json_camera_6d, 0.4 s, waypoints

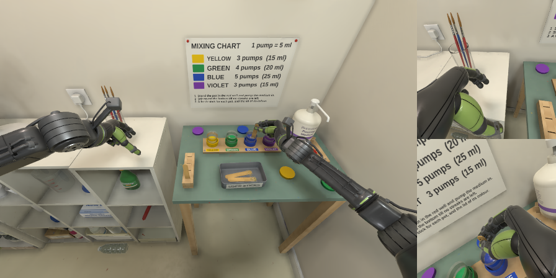R 213 -51 727, -70 -9 71, 61 -59 53, 0, tips 14 41 124, 23 53 125, 6 53 125, -10 43 55, -22 42 50. L -245 10 549, 40 49 78, 51 59 -63, 80, tips 15 1 124, 24 -94 125, 6 -94 125, -10 -40 66, -21 -39 60. Base. Head 0 43. Camera 577, 0 -73 -68
{"right": {"position": [0.213, -0.051, 0.727], "rotation": [-0.370, -0.803, -0.467, 0.613, -0.589, 0.526], "gripper": 0.000, "thumb": [0.014, 0.041, 0.124], "index": [0.023, 0.053, 0.125], "middle": [0.006, 0.053, 0.125], "ring": [-0.010, 0.043, 0.055], "little": [-0.022, 0.042, 0.050]}, "left": {"position": [-0.245, 0.010, 0.549], "rotation": [0.763, -0.646, 0.011, 0.507, 0.588, -0.631], "gripper": 0.080, "thumb": [0.015, 0.001, 0.124], "index": [0.024, -0.094, 0.125], "middle": [0.006, -0.094, 0.125], "ring": [-0.010, -0.040, 0.066], "little": [-0.021, -0.039, 0.060]}, "base": [0.000, 0.000, 0.000], "head": [0.001, 0.750]}

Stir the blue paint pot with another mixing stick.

{"right": {"position": [0.197, -0.056, 0.732], "rotation": [-0.369, -0.803, -0.468, 0.612, -0.589, 0.528], "gripper": 0.000, "thumb": [0.015, 0.054, 0.119], "index": [0.022, 0.047, 0.123], "middle": [0.006, 0.045, 0.121], "ring": [-0.011, 0.044, 0.055], "little": [-0.021, 0.041, 0.051]}, "left": {"position": [-0.245, 0.010, 0.550], "rotation": [0.762, -0.647, 0.010, 0.507, 0.587, -0.632], "gripper": 0.080, "thumb": [0.015, 0.001, 0.124], "index": [0.024, -0.094, 0.125], "middle": [0.006, -0.094, 0.125], "ring": [-0.010, -0.040, 0.066], "little": [-0.021, -0.039, 0.059]}, "base": [0.000, 0.000, 0.000], "head": [0.001, 0.750]}
